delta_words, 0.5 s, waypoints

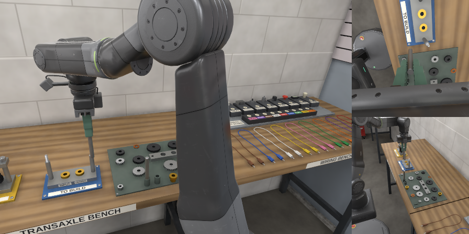R -232 357 590, 1 100 0, -29 0 96, 11. Base. Camera 564, 3 45 89, 100 -6 0

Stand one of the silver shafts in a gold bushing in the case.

R left 62 down 76 away 33 ccw 4 close 11 B500500500
